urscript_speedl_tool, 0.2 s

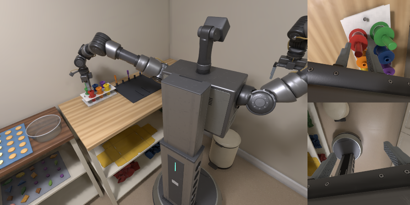R 686 482 811, 0 100 0, 78 0 -63, 110. L -528 615 1079, 0 100 0, -21 0 98, 36. Base. Camera 754, -4 59 81, 100 7 0

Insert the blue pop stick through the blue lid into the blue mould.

speedl(in_tool([0.000, 0.000, 0.000, 0.00, 0.00, 0.00]), a=5) # right
rq_move(0) # right
speedl(in_tool([0.000, 0.001, -0.024, 0.00, 0.00, 0.00]), a=5) # left
rq_move(172) # left
set_base([0.000, 0.000, 0.00])
